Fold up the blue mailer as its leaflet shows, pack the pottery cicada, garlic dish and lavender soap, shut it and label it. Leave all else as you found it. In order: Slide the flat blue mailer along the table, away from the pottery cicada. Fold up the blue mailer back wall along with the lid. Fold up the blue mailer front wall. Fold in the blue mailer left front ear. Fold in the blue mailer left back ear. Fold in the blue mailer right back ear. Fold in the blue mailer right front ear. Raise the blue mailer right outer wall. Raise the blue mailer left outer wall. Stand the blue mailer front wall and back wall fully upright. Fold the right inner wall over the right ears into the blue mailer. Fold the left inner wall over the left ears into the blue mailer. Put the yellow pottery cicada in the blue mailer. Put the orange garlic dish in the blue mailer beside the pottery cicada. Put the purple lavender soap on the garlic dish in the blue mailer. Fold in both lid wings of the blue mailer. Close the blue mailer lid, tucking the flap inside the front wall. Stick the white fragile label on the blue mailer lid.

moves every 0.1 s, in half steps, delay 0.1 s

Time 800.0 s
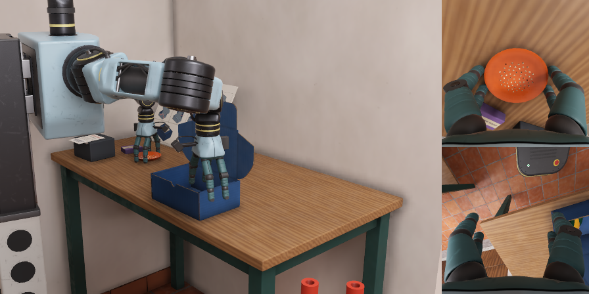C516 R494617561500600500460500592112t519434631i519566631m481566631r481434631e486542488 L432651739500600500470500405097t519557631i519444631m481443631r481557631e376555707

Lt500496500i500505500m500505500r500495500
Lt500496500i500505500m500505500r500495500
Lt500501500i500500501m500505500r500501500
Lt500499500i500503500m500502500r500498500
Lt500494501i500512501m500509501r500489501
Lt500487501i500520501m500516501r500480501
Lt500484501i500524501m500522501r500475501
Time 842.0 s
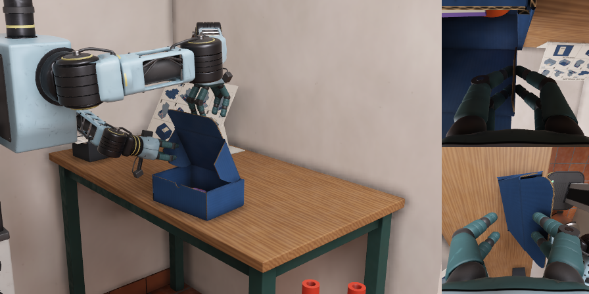C516 R492586626500600501425501433054t519464631i519535631m481536631r481464631e491538550 L465619644568530567430502571000t519505630i519493631m481493631r481505630e375582659

R454578458i500502500
R470564472m500503501
Ri500503500m500505501
Ri500505500
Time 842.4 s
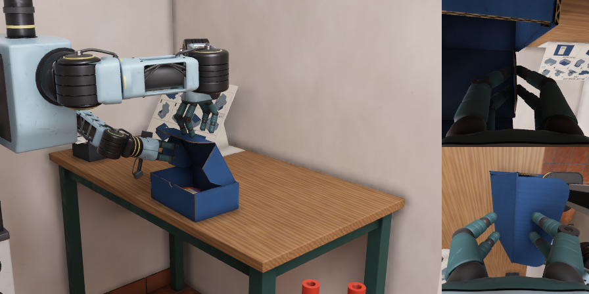C516 R485597620500600500426500433053t519464631i519533631m481532630r481464631e494543544 L465619644569529567430502571000t519505631i519493631m481493630r481505630e375582659

Ri500505501m500507501
R498504496m500508501
Ri500503501
Rm500506501 Lt500488494i500520489m500519489r500481489
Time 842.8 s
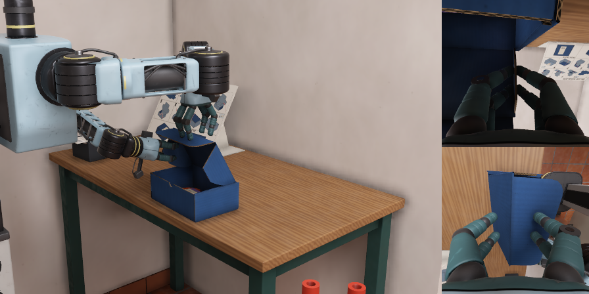C516 R485598620500600500426500432056t519464631i519536631m481536631r481464631e495544544 L465619644569529567430502571000t519505631i519493631m481493630r481505630e375582659

Rm500505501 Lt500499500i500499500m500501500r500501500
Lt500502500i500498500m500498500r500502500
Rm500502500 Lt500504500i500496500m500496500r500504500
Rm500501500 Lt500510499i500490500m500490500r500510500
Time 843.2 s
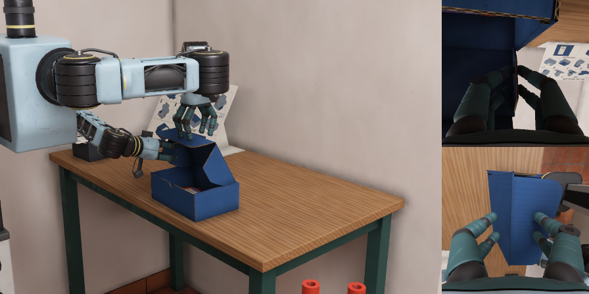C516 R485598620500600500426500432057t519464631i519537631m481539632r481464631e495544544 L465619644568530567430502571002t519508632i519491631m481490631r481508631e375582659

Lt500517499i500486500m500484500r500517500
Ri500499500m500498500 Lt500516498i500489500m500489500r500513500
Rm500497500 Lt500508500
Rm500496500 Lt500500501
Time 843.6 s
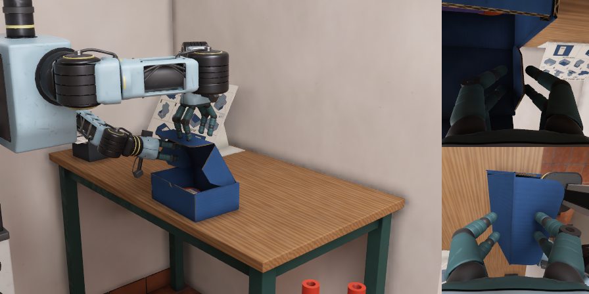C516 R484598620500600500426500432058t519464631i519539631m481541632r481464631e495544544 L465618644568530567430503571031t519525630i519479631m481478631r481522631e375582659

Ri500498500m500495500 Lt500497501
Ri500497500
Ri500497499m500495499
Ri500496499 L484492484
Rm500496499 L460482460
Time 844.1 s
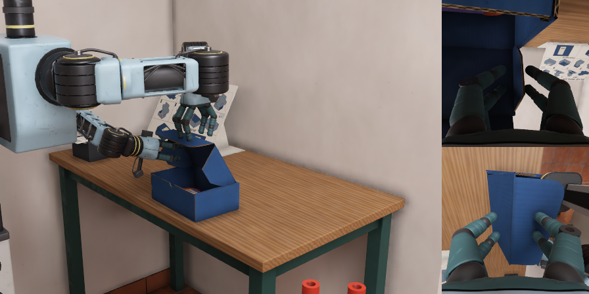C516 R485598620500600500426500432058t519464631i519538631m481538631r481464631e495544544 L465619644568530567430503571030t519523631i519477631m481477631r481523631e375582659

Rm500496500 L438474454500504500500
L428474470500512500500
L426480502500522500500e422460542
L428486532502530500500
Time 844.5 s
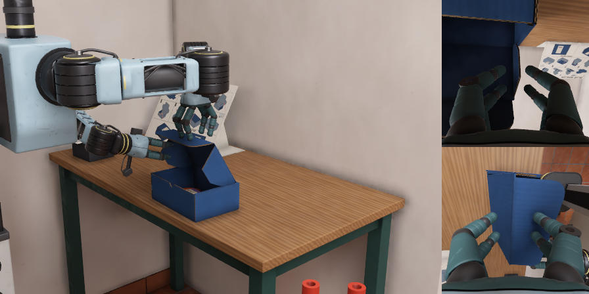C516 R485598620500600500426500432055t519464631i519535630m481535631r481464631e495544544 L457615638570530565432503573030t519523631i519477631m481477631r481523631e371582660

R502514500i500501501m500498501 L430490552502536500500
R500540500502502496500 L430490560500540500500
R500554498510502488500m500498500 L430490562500540500500
R500552498520502478500i500499500 L432490562500540500500
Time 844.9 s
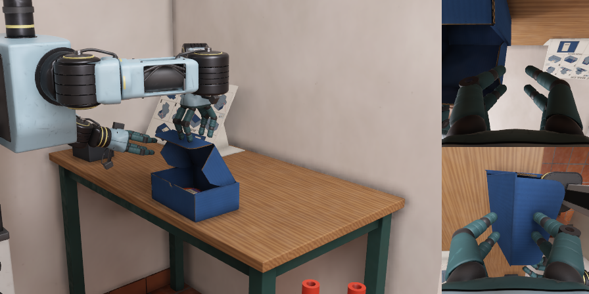C516 R484600620500600500426500432057t519464631i519537631m481536631r481464631e495545544 L446613645581530550447502585030t519523631i519477631m481477631r481523631e350570668

R502544496526500470500m500497500e514502466 L444492550500534500500
R502538498530500468500i500497500 L464496530
R504544500522500478500i500496500
R510556504508500496500
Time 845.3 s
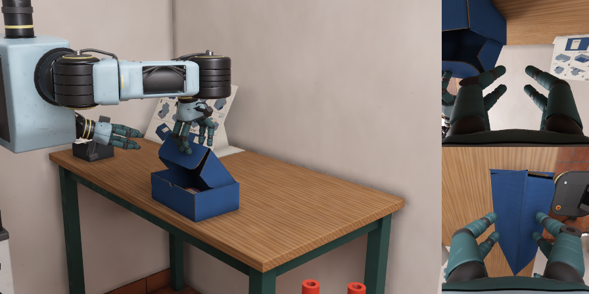C516 R484607620514598512427519434058t519464631i519538631m481536631r481464631e497546540 L436612654590530533465502594030t519523631i519477631m481477631r481523631e328558666

R508570502502500500500
R496574492506500492500i500497500 L502500498
R480566480514500484500
R470554470516500484500
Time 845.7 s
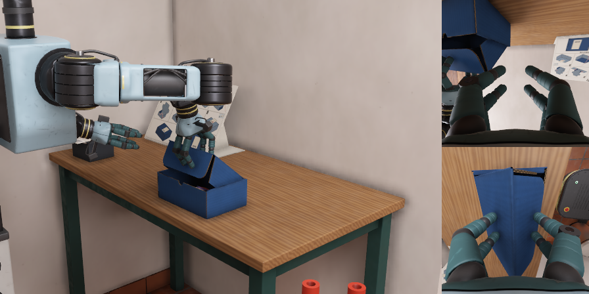C516 R485618620518597516428524435056t519464631i519536631m481536631r481464631e497550539 L436612654590530532466502594030t519523631i519477631m481477631r481523631e326557665

R474540474506500496500
R484526482490500512500i500497500
R494516492478500524500t500507499i500491499m500491498r500510499
R496512496472502530500
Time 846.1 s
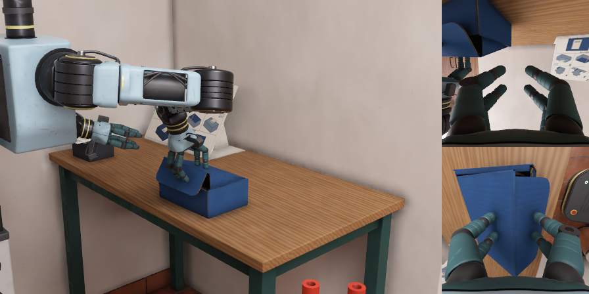C516 R481625616522596520430530436057t519462631i519535631m481536631r481461631e497554537 L435612654590530532466502594030t519523631i519477631m481477631r481523631e326557665

R494516494474500532500t500507499i500492499m500492499r500510499
R488522488476500528500t500505500r500509500
R488522486482500520500t500504500i500497500m500497500r500508499
R490516490490500512500t500501500i500501500m500501500r500504500
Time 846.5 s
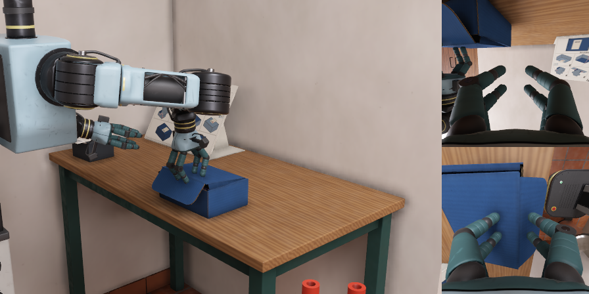C516 R480628615505600505426507433042t519469630i519527630m481527630r481469631e495556540 L436612654590530532466502594030t519523631i519477631m481477631r481523631e327557665

Rt500493501i500510501m500510501r500493501
Rt500493501r500492501
Rt499493501r500492501
Rt499494500r500493500
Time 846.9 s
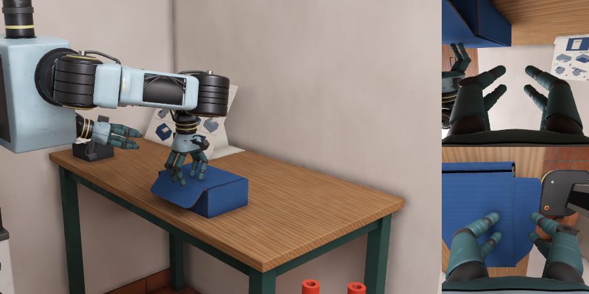C516 R478629614500600501426501433049t519467631i519532631m481533631r481467631e495557541 L435612654590530532466502594030t519523631i519477631m481477631r481523631e327557665

Rt499494501m500501500
R504508500r500493501
L502500500
L502502502
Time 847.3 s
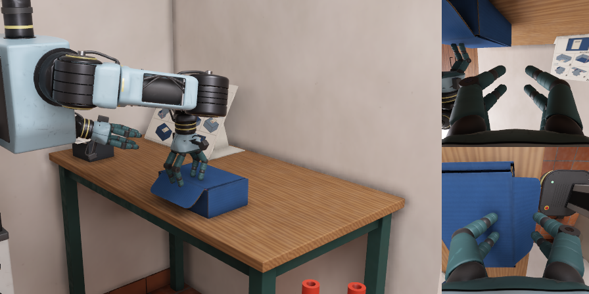C516 R478629614501600501426501433055t518465631i519536631m481536631r481462631e495557541 L435612654590530532466502594030t519523631i519477631m481477631r481523631e327557665

Rr500498500
Rr500499500
Rt500495500
Rr500500501
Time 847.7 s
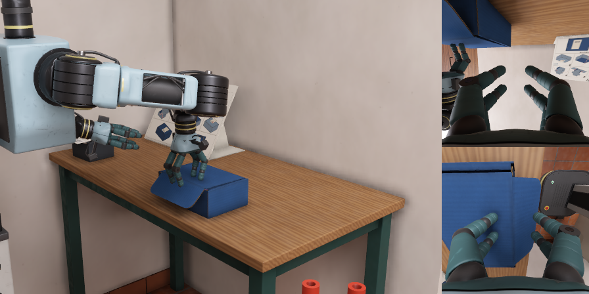C516 R478629614501600501426501433055t518465631i519536631m481536631r481461631e495557541 L435612654590530532466502594030t519523631i519477631m481477631r481523631e327557665

Rr500501500
R502504498t500490500i500505500m500505500r500495500 L506500500500506504500t500506500i500494500m500494500r500506500
R496486494500500500500r500494500 L524508506504528516500t500518500i500482500m500482500r500518500
R492466490502502496500t500492500r500493500 L544516514508554528500t500519500i500481500m500481500r500519500
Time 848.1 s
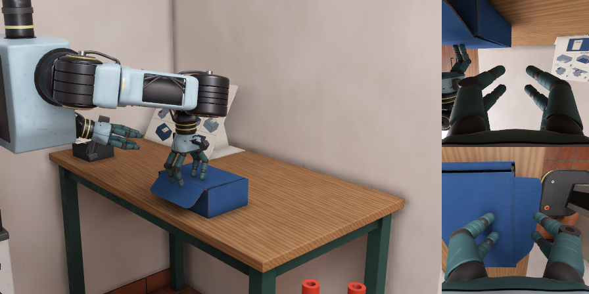C516 R478629614500600501426501433064t518458631i519538631m481538631r481462631e495557541 L436612654590531530468502595036t519526631i519474631m481474631r481526631e327557665

R478458482510506484500t501500500 L556518516510568534500
R462464472518510474500t500504500 L556514514510572534500
R448474462526512464500t500505500i500501500r500501500 L560510510510576534500
R438478456534514456500t500504500r500503500 L564510516510578536500
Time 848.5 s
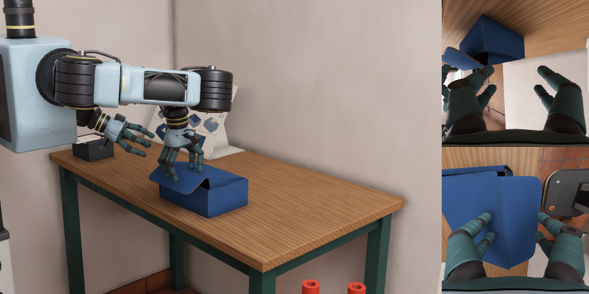C516 R474624611511599507424513436068t519456631i519540631m481540631r481455631e496554538 L445617656588548498506494600069t519543631i519458631m481458631r481542631e330553667

R434480454538516452500t500505500i500493500m500493500r500508500 L568512528514580540500e686382524
R430482452540518450500t500501500i500501500m500501500r500502500 L572512534516582542500e690418502
R440484460534514458500i500501500r500501500 L568520524516576542500e674470486
R462488476522510474500 L562530508512564536500e648516478
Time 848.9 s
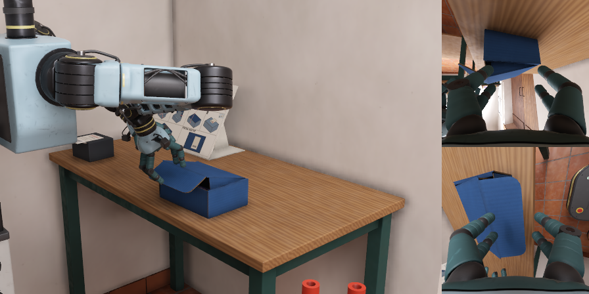C516 R464620604540588525428547450062t519460631i519538631m481538631r481460631e497552539 L457620659566566464553494585070t519543631i519458631m481457631r481543631e357537673

Rr500499500 L552542490508546526500e614550478
Ri500501500 L544552474504526516500e576564482
R498500496500500500500e500500500 L532548472e542558488
R498500498e500494502 L516530480
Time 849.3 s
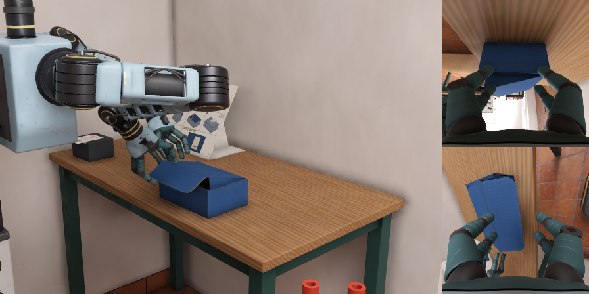C516 R461619602547583530430556455065t519459631i519540631m481541631r481459631e495553543 L466628658543576452574501568070t519543631i519458631m481457631r481543631e378542669

Re500492502
hold
hold
L500500498
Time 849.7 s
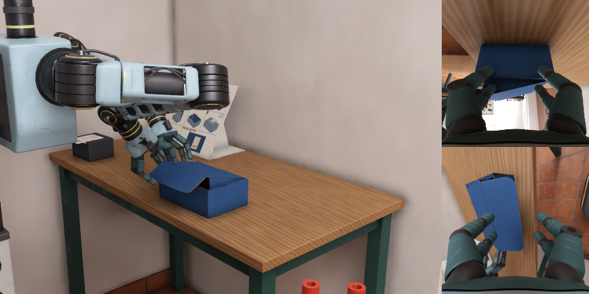C516 R461619602547583530430556455065t519459631i519541631m481541631r481459631e495552543 L467630656543576452574501567070t519543631i519458631m481457631r481543631e380546669

L500500498
hold
hold
R500500498
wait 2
R502518506512502480500 L500506500
R506536514524504460500e466522558 L500514500
R510546524532506448500e446518586 L500520500
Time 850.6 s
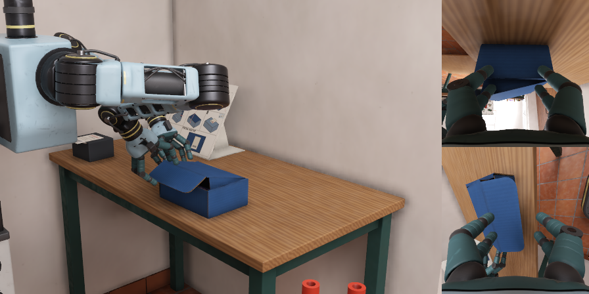C516 R461620603549581531431558456065t519459631i519541631m481541631r481459631e494553544 L467631656543576452574500568070t519543631i519458631m481457631r481543631e380547668

R514542530534504448500e436508592 L500520500502500500500
R524528536528502456500e446502572 L500514500
R534510538522500466500e464500544 L498510498
R538486536514500478500e486486520
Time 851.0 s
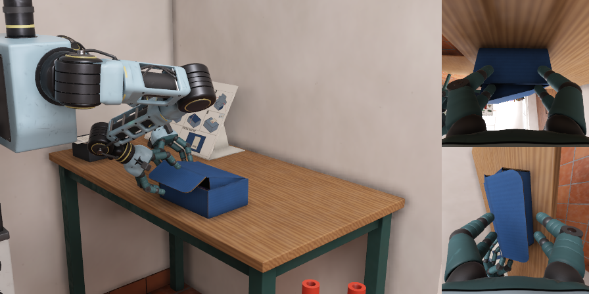C516 R464627608571557542451582470065t519459631i519541631m481541631r481459631e485555558 L467633657544576452574500568070t519543631i519458631m481457631r481542631e381548668

R534464530e502476502
R526444522e516458490
R520432518500496502500
R516426514498494504500 Lm500500501r500502501
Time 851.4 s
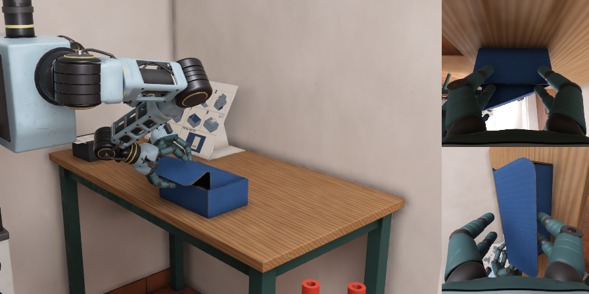C516 R470622613576548545459588476065t519459631i519541631m481541631r481459631e484552560 L468633657544576452574500568070t519543631i519458631m481457631r481542631e381549668

R516424514496494506500
R518424516496492506500
R522426520496492508500
R524432522496492508500 L498510498
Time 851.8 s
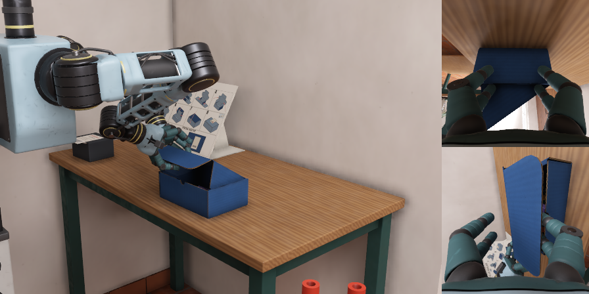C516 R473609616572551547457586473065t519459631i519541631m481541631r481459631e488542555 L467633657544576452574500568070t519543631i519458631m481457631r481542631e381549668

R526436524494492508500m500499500
R524444520494492508500e512454466 Lr500503500
R516452514496494508500
R494472492496496508500
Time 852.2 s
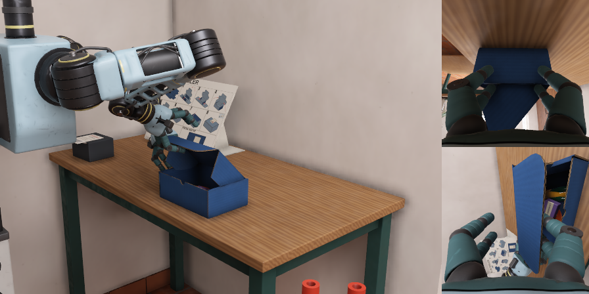C516 R477599620568556548455583467065t519459631i519541631m481542631r481459631e491534549 L467633657544576452573500568070t519543631i519458631m481457631r481542631e381549668

R470490472494498508500
R462498464490498512500
R468494468484496520500
R488480482474494532500
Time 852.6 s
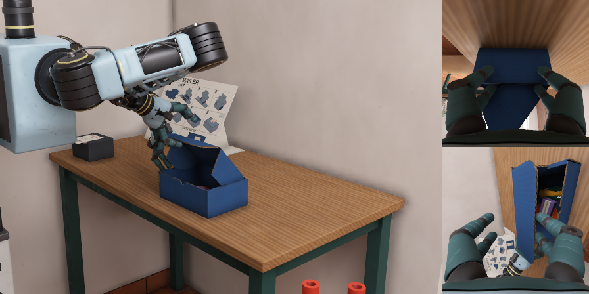C516 R474595617563561548451579464065t519459631i519541631m481541631r481459631e492531546 L467633657544576452574500568070t519543631i519458631m481457631r481542631e381549668

R510468496464492544500e522492444 Lr500504500
R526474512460492552500
R536490524458492554500
R540508532456492554500
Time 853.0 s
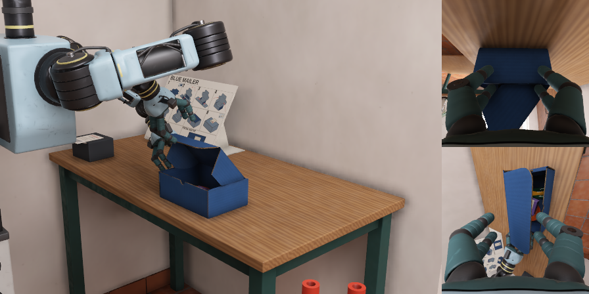C516 R474592615546581536437559449065t519459631i519541631m481541631r481459631e495530538 L467633657544576452574500568070t519543631i519458631m481457631r481543631e381549668

R544520536456494554500
R546526538456494554500
R542526536458494552500
R528520524472496538500
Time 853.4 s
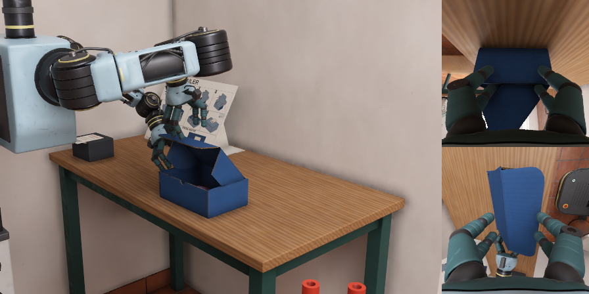C516 R480595621516598513427521435065t519459631i519541631m481541631r481459631e495534541 L467633657544576452574500568070t519543631i519458631m481457631r481543631e381549668

R514510512
hold
hold
Lr500504500
